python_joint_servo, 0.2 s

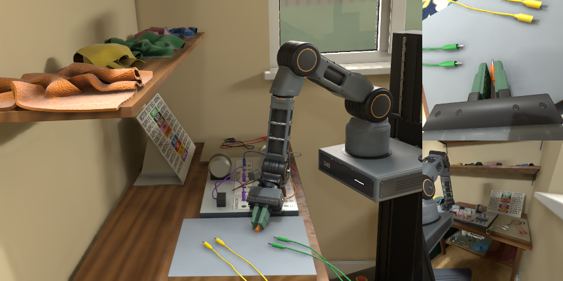R joints -2 50 121 134 51 7, 521 119 42, 60 58 -55, 69 -72 0, 11. Torso joints 498. Base. Camera 1025 1191 676, -32 -90 -31, -93 35 -6
arm.servo_j([-0.031, 0.878, 2.119, 2.337, 0.882, 0.127])
arm.gripper.move(0.011)
torso.move(0.498)
base.move(0.000, 0.000, 0.000)

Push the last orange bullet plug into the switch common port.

arm.servo_j([-0.032, 0.882, 2.116, 2.335, 0.877, 0.131])
arm.gripper.move(0.000)
